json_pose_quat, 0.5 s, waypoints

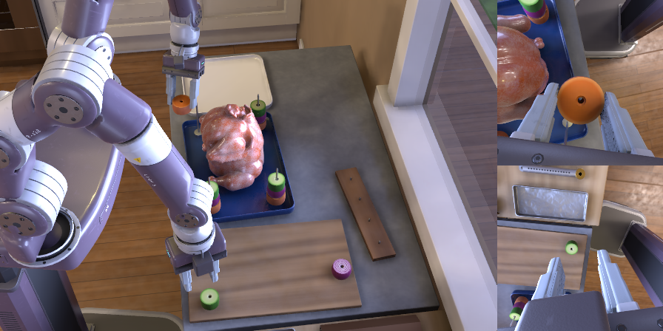R 334 -202 1134, 1 0 -100, -89 -45 -1, 40. L 217 379 1018, -6 -37 -93, -98 19 -2, 49. Base. Camera 465 -837 2195, -4 65 -76, 100 7 0
{"right": {"position": [0.334, -0.202, 1.134], "rotation": [0.002, -0.851, 0.525, -0.002], "gripper": 0.040}, "left": {"position": [0.217, 0.379, 1.018], "rotation": [0.144, 0.624, -0.758, 0.128], "gripper": 0.049}, "base": [0.000, 0.000, 0.000]}

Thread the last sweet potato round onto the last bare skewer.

{"right": {"position": [0.334, -0.201, 1.134]}, "left": {"position": [0.218, 0.491, 0.984], "rotation": [0.150, 0.581, -0.792, 0.112], "gripper": 0.046}}
